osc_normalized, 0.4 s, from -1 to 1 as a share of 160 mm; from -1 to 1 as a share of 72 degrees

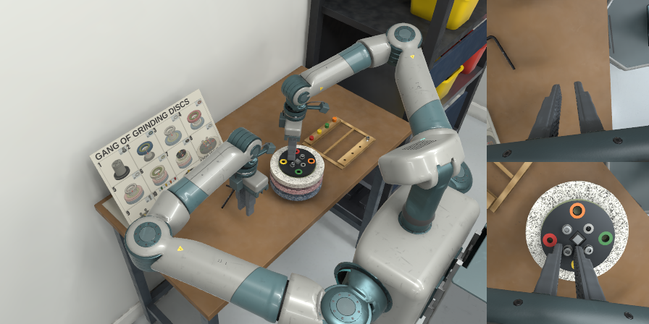R 527 -231 132, 0 0 -100, -51 86 0, 19. L 493 39 147, 0 0 -100, -100 7 0, 22. Base. Camera -75 694 1275, 45 -51 -73, -77 -64 -2

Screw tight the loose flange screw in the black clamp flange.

[0.003, -0.003, 0.000, 0.001, -0.003, 0.673, 0.70, 0.000, 0.000, 0.000, 0.000, 0.000, 0.000, 0.66, 0.000, 0.000, 0.000]
